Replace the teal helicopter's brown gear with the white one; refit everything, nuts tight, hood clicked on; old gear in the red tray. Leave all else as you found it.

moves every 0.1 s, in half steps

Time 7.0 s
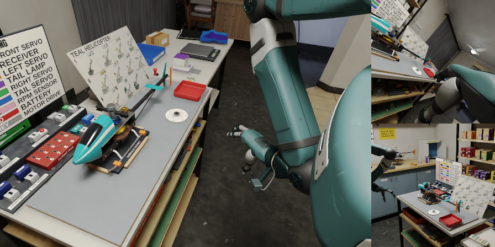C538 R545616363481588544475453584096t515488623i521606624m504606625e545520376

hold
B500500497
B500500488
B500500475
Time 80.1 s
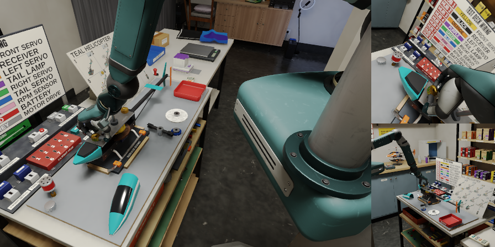C538 R439618376500600500407500536012t518528607i517566608m506544574e503486355

Rt500501499i501494499m500500499
Rt500503498i501492497m500500497
R500498500t500505498
R501494498t500505498i501493497m500500497
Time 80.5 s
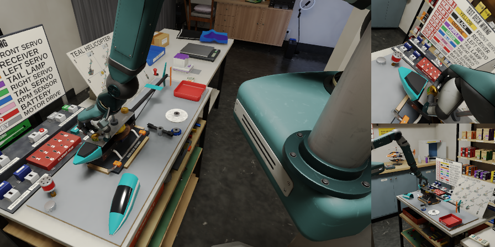C538 R439618376500600500407500536011t517528606i518564608m507544571e503486355

R501472498m500500497
R501452496500498500500m500500497
R498456467500492500500m500500497
R496480432500486500500
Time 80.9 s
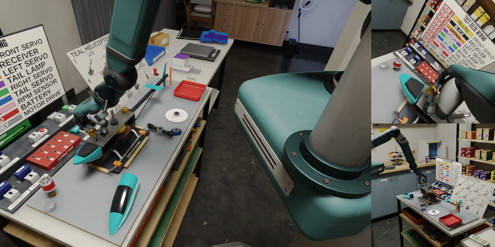C538 R439610371500600500405500533011t518528606i518564608m507544568e505480353

R491508400500480500500m500500497
R489528381500476500500
R489548374500476500500m500500497
R491564375500476500500
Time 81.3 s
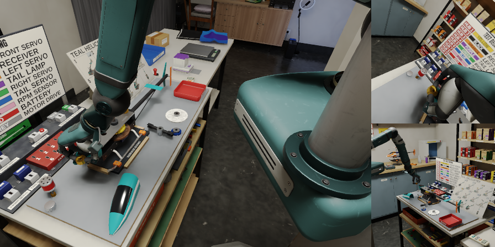C538 R437617348500600501401500517011t518528606i518564608m507544564e501483342

R492582398499480502500
R494598423499486502500m500501499
R496604456
R500598483
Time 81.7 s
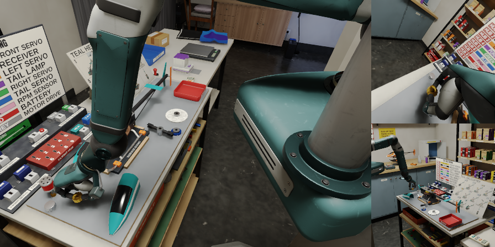C538 R435637335500600500400500508011t518528606i518564608m507545563e495499334

R501578496500500500500
R501556498
R500530500
hold
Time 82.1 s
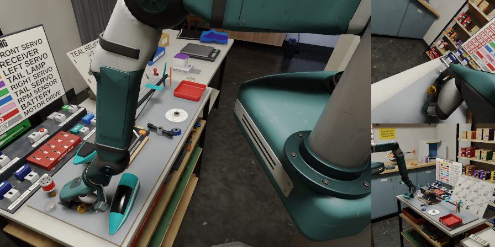C538 R435647334500600500400500508011t518528606i518564608m507545563e493511334

R500500500
hold
hold
hold
Rt500502499i501496499
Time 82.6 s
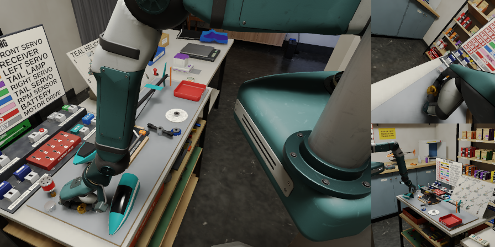C538 R436647334500600500400500508011t518528606i518564608m507545563e493511334

R502498501t500501500i500499500
R500496500t500498500i500502500
R500492500t499495501i499504500
R500480500t499491500i499509499m500499502
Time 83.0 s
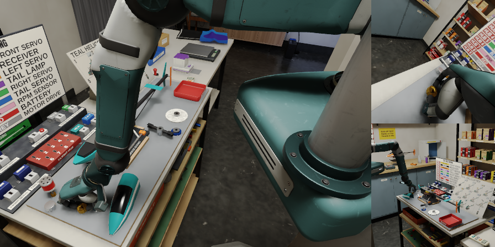C538 R436646334500600500400500508016t517525607i517568608m507545563e493510334

R500466500t498484507i498520509m500499506
R500444500t499484514i499519517
R501424503t499485515m500500506
R503408509500502500500t502492509i500505506m500500506
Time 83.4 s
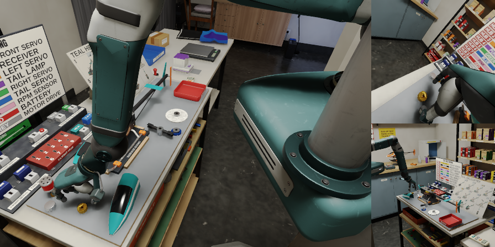C538 R436633335500600500400500508046t516505622i516589625m507544570e494500334

R506400519500504500500t501497503
R512408542500508500500t500499501
R519420564500514500500t498499500
R524434582499518497500t498499500
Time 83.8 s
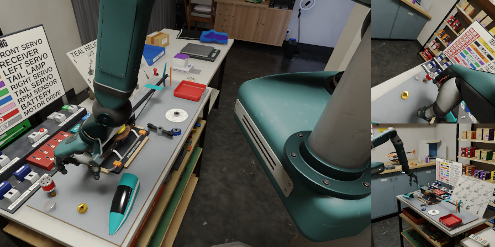C538 R439615344499600500401499515049t516503624i515590625m507544574e500483338

R526444590499518497500
R527452596501520498500
R529458600500520500500
R530462602500522500500
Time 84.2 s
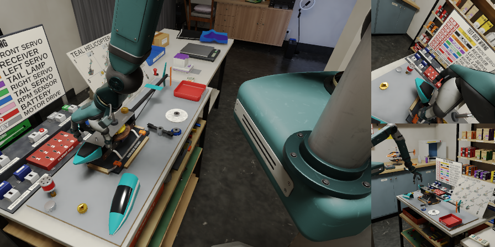C538 R444605364500600500404500529049t515503624i515590625m507544574e507474347

R530466602500522500500
R530468605501522498500
R532472606501520498500
R532476606500520500500
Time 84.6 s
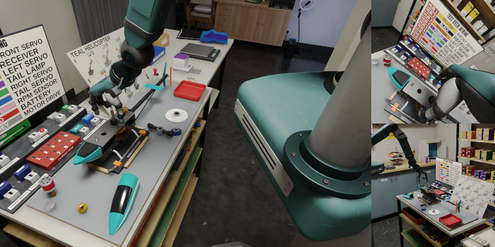C538 R450599384500600500410500544049t515503624i515590625m507544574e514469356

R532480606500522500500
R531484603500520500500
R528490597500518500500
R523504576500514500500
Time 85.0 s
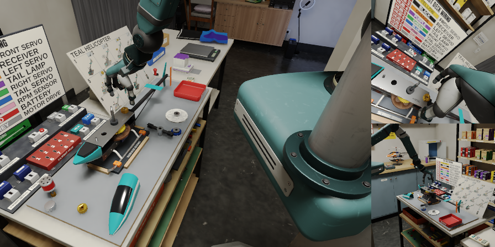C538 R455596404500600500417500556049t515503624i515590625m507544574e519468365

R517522553500510500500
R510554528
R505576513
R502580504
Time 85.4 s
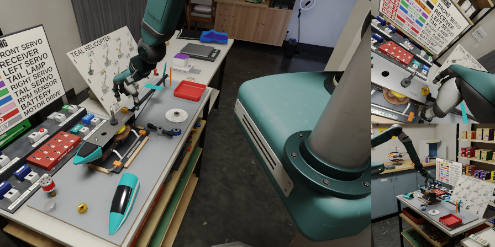C538 R457608409501600500419501559049t515503624i515590625m507544574e517476371

R503568499502500501500
R514540490
R521514483
R515500479500498500500
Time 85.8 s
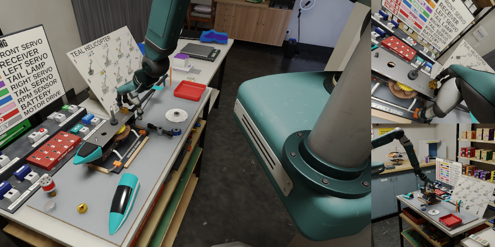C538 R459615408500600500419500558052t515503624i515597624m507544574e514483372

R505500475500496500500
R502500472500496500500i501491501
R507500476i501488502
R516500484i500487502
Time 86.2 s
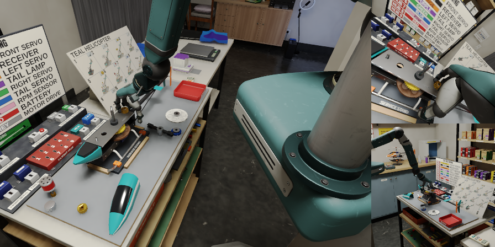C538 R459615403500600500418499557051t515503624i516595625m507544574e514482371

R521500495i499487501
R525500505498504499500i498489500
R525500517498506499500i498493500
R522500527500508500500i497498500
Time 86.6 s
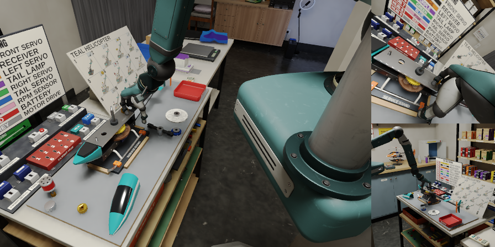C538 R463615404500600500419500558044t515503624i517580626m507544574e515481371

R517500531500506500500i497503500
R509500530500506500500i497507500
R499500526i498509500
R490500515i499508499
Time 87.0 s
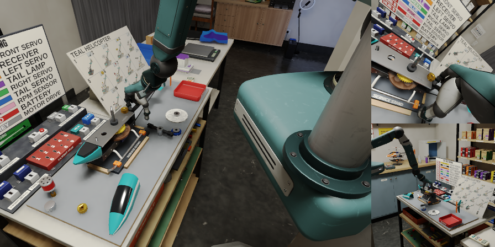C538 R464615409500600500421500561047t515503624i513587626m507544574e516481374

R484500506i501505499
R480498494500496500500
R479498485500494500500i502502500
R482498483i503501501
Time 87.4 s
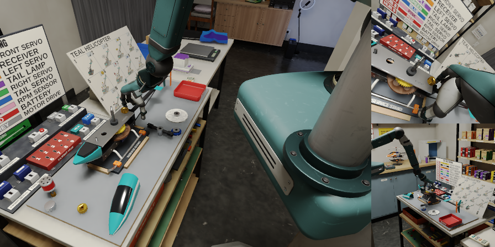C538 R461615409500600500420500559051t515503624i512595624m507544574e515482373

Ri505498501
Ri505494501
R500500493i504492502
Ri503490502
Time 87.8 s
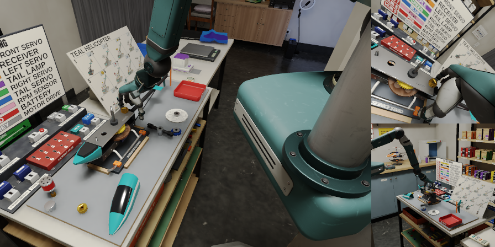C538 R460615408500600500419500559052t515503624i515597624m507544574e515482373

Ri503488502
R497500483500496500500i502487501
R496500473500494500500i502486501
R500500468i502485501
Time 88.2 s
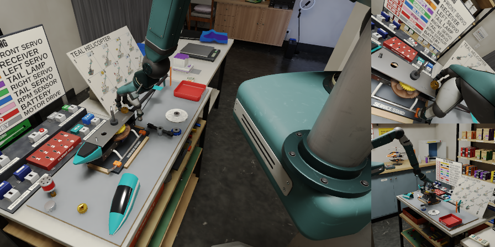C538 R459615406499600500418499557052t515503624i517596625m507544574e514482372

R507500471498496499500i501484501
R517500482i500485501
R519500496500500500500
R520500506500502500500i498505500
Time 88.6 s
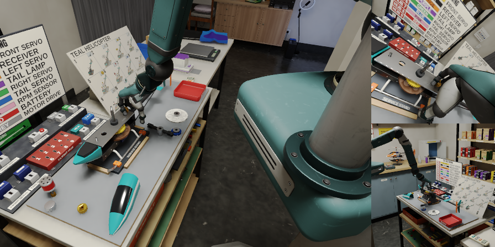C538 R462615403500600500418500557044t515503624i518580626m507544574e514481371

R518500512500504500500i497509499
R518500520500506500500i497510499
R516500530500508500500i497511499
R506500533i496513499
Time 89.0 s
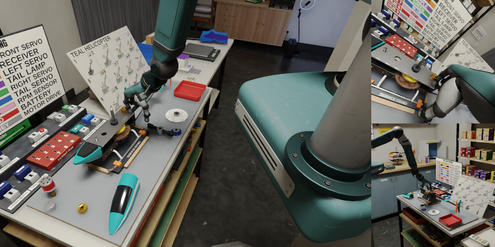C538 R465615406500600500420500560045t515503624i516583626m507544574e516481373

R497500529500504500500i497514499
R487500515i498513498
R482500505i500505499
R480500494500496500500i501497500
